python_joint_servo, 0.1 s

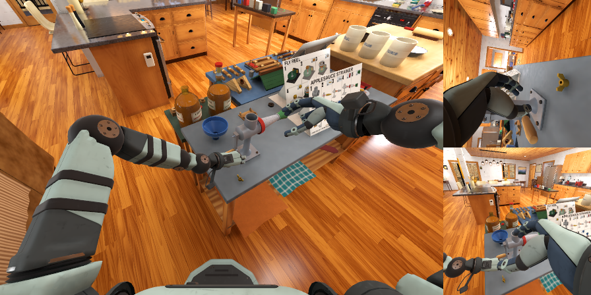R joints 120 72 106 133 66 -4 10, 436 -162 413, 17 72 -67, 98 -20 4, 64, tips 13 1 104, 20 77 105, 5 78 105, -8 33 55. L joints 105 11 33 98 -21 18 -103, 536 -61 97, 53 -22 -82, -8 95 -30, 30, tips 13 -18 105, 20 -61 105, 5 -61 105, -8 -34 56. Torso joints 749. Base. Head 0 50. Camera 131 -1 678, 64 0 -77, 0 -100 0
right.servo_j([2.094, 1.264, 1.858, 2.327, 1.153, -0.064, 0.174])
right.gripper.move(0.064)
right.move_thumb(0.013, 0.001, 0.104)
right.move_index(0.020, 0.077, 0.105)
right.move_middle(0.005, 0.078, 0.105)
right.move_ring(-0.008, 0.033, 0.055)
left.servo_j([1.834, 0.187, 0.580, 1.702, -0.373, 0.313, -1.791])
left.gripper.move(0.030)
left.move_thumb(0.013, -0.018, 0.105)
left.move_index(0.020, -0.061, 0.105)
left.move_middle(0.005, -0.061, 0.105)
left.move_ring(-0.008, -0.034, 0.056)
torso.move(0.749)
base.move(0.000, 0.000, 0.000)
head.move(0.000, 0.872)

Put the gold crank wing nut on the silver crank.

right.gripper.move(0.065)
right.move_index(0.020, 0.078, 0.105)
right.move_middle(0.006, 0.077, 0.105)
right.move_ring(-0.008, 0.034, 0.055)
left.servo_j([1.849, 0.129, 0.669, 1.701, -0.099, 0.348, -1.435])
left.move_middle(0.005, -0.060, 0.105)
left.move_ring(-0.008, -0.034, 0.055)
